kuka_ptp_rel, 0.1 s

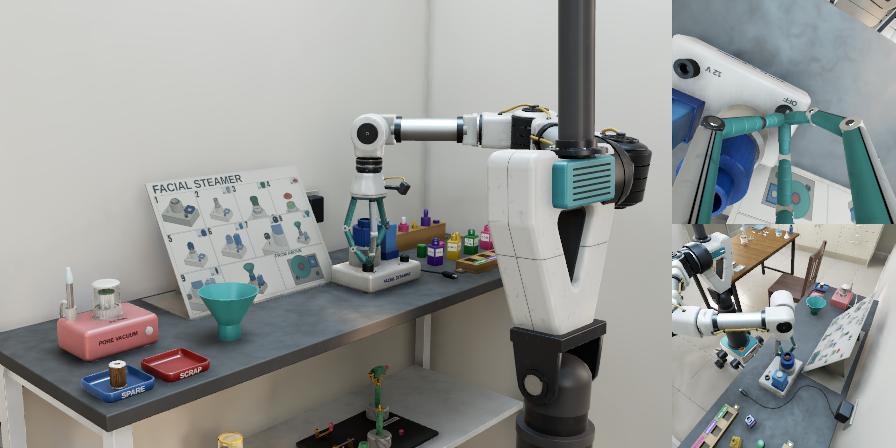R joints 100 40 -96 79 -85 89 129, 617 -181 74, 0 0 -100, 1 100 0, 0, tips 0 -5 198, 5 3 197, -4 3 197. Torso joints 303. Camera -630 1039 533, 73 -65 -21, -67 -74 0

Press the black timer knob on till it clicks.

PTP_REL {A1 0.45, A2 -0.90, A3 0.26, A4 0.15, A5 0.29, A6 0.52, A7 1.07}
GRIP(53.0)
SET_thumb({thumb_x 0.0, thumb_y -28.8, thumb_z 3.1})
SET_index({index_x 28.1, index_y 16.6, index_z 3.1})
SET_middle({middle_x -28.7, middle_y 16.5, middle_z 3.1})
